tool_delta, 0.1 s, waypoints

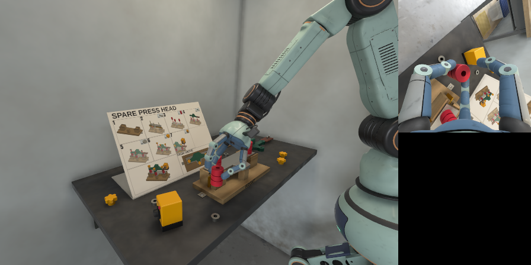R 48 250 482, -53 71 -46, -83 -34 44, 41, tips 0 -27 146, 30 18 146, -20 13 147. Base. Camera 391, 0 29 96, 100 -1 0

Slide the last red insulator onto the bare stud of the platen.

R468508428503502497486t500506498i500500500m505493497 B500500500
